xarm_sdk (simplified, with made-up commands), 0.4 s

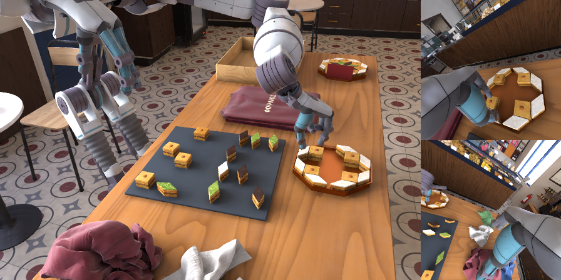R 573 -391 406, 0 0 -100, 100 0 0, 119, tips 21 -14 152, 30 130 154, 6 130 155. L 817 85 79, 1 0 -100, -58 -81 -1, 21, tips 21 -29 153, 23 -87 155, 9 -55 93. Base. Camera 1122 -764 652, -53 65 -54, 79 61 -5
right.set_servo_cartesian([572.8, -390.8, 406.0, -180.0, 0.0, 90.0])
right.set_gripper_position(850)
right.move_thumb(21.3, -13.6, 151.9)
right.move_index(29.9, 129.6, 153.6)
right.move_middle(5.7, 130.2, 154.5)
left.set_servo_cartesian([816.9, 84.9, 79.4, -179.6, -0.4, -35.7])
left.set_gripper_position(151)
left.move_thumb(21.0, -29.3, 153.3)
left.move_index(22.7, -87.1, 155.2)
left.move_middle(8.8, -54.7, 93.0)
base.move(0.0, 0.0, 0.0)

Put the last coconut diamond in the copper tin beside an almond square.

right.set_servo_cartesian([572.9, -390.7, 406.2, -180.0, 0.0, 89.9])
left.set_servo_cartesian([751.7, 9.5, 81.3, -180.0, -0.3, -40.3])
left.set_gripper_position(153)
left.move_thumb(21.2, -29.1, 153.3)
left.move_index(22.6, -87.0, 155.2)
left.move_middle(8.8, -54.8, 93.2)
base.move(0.0, -0.1, 0.0)
